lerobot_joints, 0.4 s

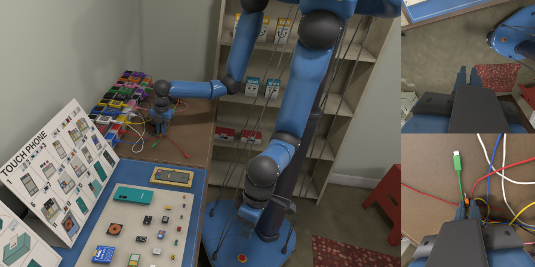R joints -3 2 96 0 -97 -55, 447 -198 19, 0 0 -100, 84 -54 0, 13. L joints 46 2 113 0 -115 -92, 324 468 112, 0 0 -100, -72 -70 0, 13. Torso joints 786. Base. Camera 656 936 792, -28 -78 -55, -96 28 8
{"right_j1.pos": -2.8, "right_j2.pos": 1.6, "right_j3.pos": 95.8, "right_j4.pos": 0.0, "right_j5.pos": -97.3, "right_j6.pos": -54.5, "right_grip.pos": 14, "left_j1.pos": 46.0, "left_j2.pos": 1.6, "left_j3.pos": 112.9, "left_j4.pos": 0.0, "left_j5.pos": -114.6, "left_j6.pos": -91.8, "left_grip.pos": 14, "t1.pos": 785.6, "forward.pos": 0.0, "left.pos": 0.0, "turn_left.pos": 0.0}

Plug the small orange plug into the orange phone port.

{"right_j1.pos": -2.8, "right_j2.pos": 1.7, "right_j3.pos": 95.6, "right_j4.pos": 0.0, "right_j5.pos": -97.3, "right_j6.pos": -54.5, "right_grip.pos": 0, "left_j1.pos": 45.9, "left_j2.pos": 1.6, "left_j3.pos": 112.8, "left_j4.pos": 0.0, "left_j5.pos": -114.6, "left_j6.pos": -91.8, "left_grip.pos": 14, "t1.pos": 785.5, "forward.pos": -0.1, "left.pos": 0.0, "turn_left.pos": 0.0}
